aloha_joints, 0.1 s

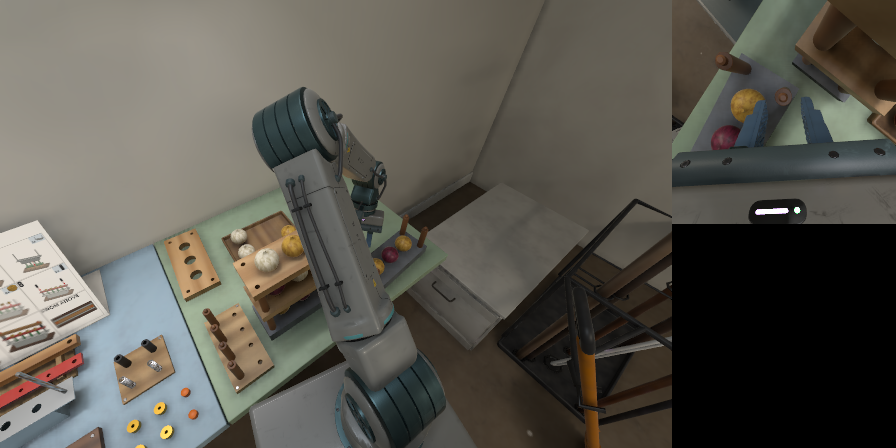R joints -9 43 -44 111 34 62 161, 432 -150 124, -27 20 -94, 58 81 0, 36. Torso joints 560. Base. Camera -3 117 771, 62 -28 -73, -41 -91 0
[-0.161, 0.750, -0.765, 1.944, 0.599, 1.079, 2.809, 0.33, 0.560, 0.000, 0.000, 0.000]

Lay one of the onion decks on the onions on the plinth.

[-0.156, 0.760, -0.748, 1.872, 0.537, 1.092, 2.723, 0.47, 0.560, 0.000, 0.000, 0.000]
